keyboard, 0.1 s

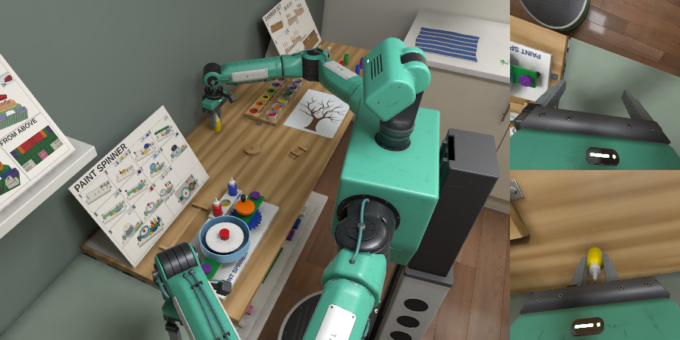R -158 1011 1365, 0 100 0, -44 0 -90, 28. L -155 914 486, 0 100 0, -31 0 -95, 110. Base. Camera 1050, 0 68 73, 100 0 0

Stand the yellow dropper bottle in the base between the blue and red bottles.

R> r2 x6
